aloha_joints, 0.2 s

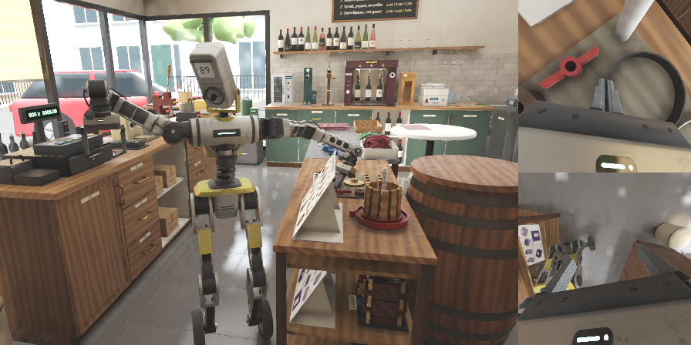R joints 18 121 -4 102 123 -99 8, 303 -452 376, 0 0 -100, 0 -100 0, 110. L joints 102 133 -123 59 -68 96 -152, -50 594 34, 13 -55 -83, -97 -24 0, 3. Torso joints 423. Base. Camera 1626 -203 645, -94 21 -28, 23 97 -2
[1.788, 2.327, -2.142, 1.030, -1.194, 1.669, -2.656, 0.03, 0.322, 2.118, -0.066, 1.781, 2.146, -1.725, 0.146, 1.00, 0.423, 0.000, 0.000, 0.000]

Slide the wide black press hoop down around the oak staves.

[1.718, 2.326, -2.063, 1.071, -1.163, 1.703, -2.613, 0.00, 0.321, 2.118, -0.065, 1.780, 2.146, -1.725, 0.146, 1.00, 0.423, 0.000, 0.000, 0.000]
